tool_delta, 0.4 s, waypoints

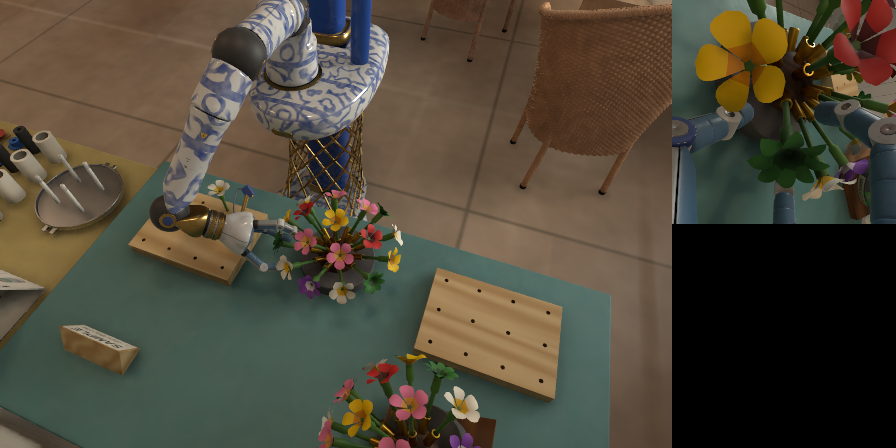R -114 774 510, 88 48 1, 27 -48 -84, 57, tips 0 -37 147, 31 18 146, -32 18 147. Base. Camera 867, -1 81 59, 100 1 0

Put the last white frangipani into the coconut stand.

R500500471501500500504t500498500i502501500m498501500 B500499500
